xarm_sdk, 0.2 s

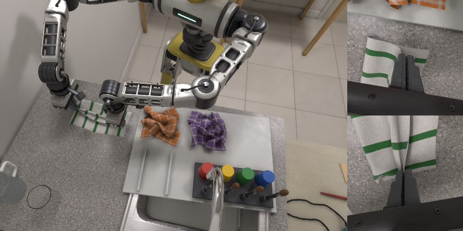R 544 -252 215, 3 1 -100, 94 34 3, 2. L 496 -50 211, 2 1 -100, 94 34 2, 2. Base. Camera 730 299 1011, -41 -22 -89, -52 85 3
right.set_servo_cartesian([543.7, -252.0, 214.6, 178.4, 0.0, 109.7])
right.set_gripper_position(14)
left.set_servo_cartesian([496.1, -50.3, 210.8, 178.6, 0.0, 109.8])
left.set_gripper_position(14)
base.move(0.0, 0.0, 0.0)

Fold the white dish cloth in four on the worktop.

right.set_servo_cartesian([543.2, -252.4, 231.6, 179.8, 0.3, 109.7])
right.set_gripper_position(10)
left.set_servo_cartesian([492.4, -51.6, 225.8, 179.7, -0.2, 109.8])
left.set_gripper_position(6)
